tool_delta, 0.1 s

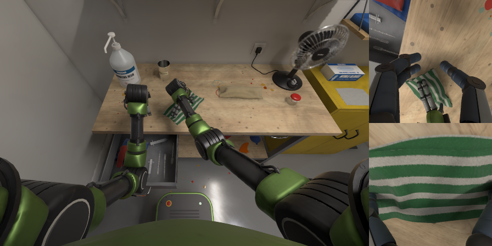R -3 740 584, 0 100 0, -63 0 -77, 126, tips 0 -102 128, 12 104 127, -12 103 128. L -210 626 477, -2 100 9, -29 -9 95, 35, tips 0 26 145, 12 -25 147, -12 -25 147. Base. Head 0 58. Camera 1639, 0 85 53, 100 0 0

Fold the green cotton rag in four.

R503502502499500483500t500496497i500499501m500500500 L500500500500500500499t500500500i500499500m500500500 B500500500
